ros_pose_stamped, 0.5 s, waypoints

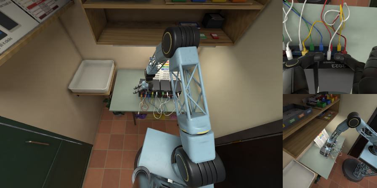R 606 348 106, -8 6 -99, -22 97 8, 27, tips 0 -29 157, 30 125 156, 0 22 160, -30 125 157. Base. Camera 7 224 999, 53 16 -83, 28 -96 0
pose: {position: {x: 0.6061, y: 0.3481, z: 0.1064}, orientation: {x: 0.115, y: -0.992, z: -0.037, w: 0.038}}
gripper: {position: 0.0275}
thumb: {thumb_x: 0.0000, thumb_y: -0.0291, thumb_z: 0.1569}
index: {index_x: 0.0303, index_y: 0.1253, index_z: 0.1564}
middle: {middle_x: 0.0000, middle_y: 0.0217, middle_z: 0.1603}
ring: {ring_x: -0.0303, ring_y: 0.1248, ring_z: 0.1565}
base: {forward: 0.0000, left: 0.0000, turn_left: 0.000}

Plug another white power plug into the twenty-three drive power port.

pose: {position: {x: 0.6036, y: 0.3449, z: 0.1287}, orientation: {x: 0.118, y: -0.992, z: -0.037, w: 0.039}}
gripper: {position: 0.0245}
thumb: {thumb_x: 0.0000, thumb_y: -0.0253, thumb_z: 0.1588}
index: {index_x: 0.0303, index_y: 0.1247, index_z: 0.1571}
middle: {middle_x: 0.0000, middle_y: 0.0218, middle_z: 0.1602}
ring: {ring_x: -0.0303, ring_y: 0.1252, ring_z: 0.1561}
base: {forward: 0.0002, left: 0.0000, turn_left: -0.001}
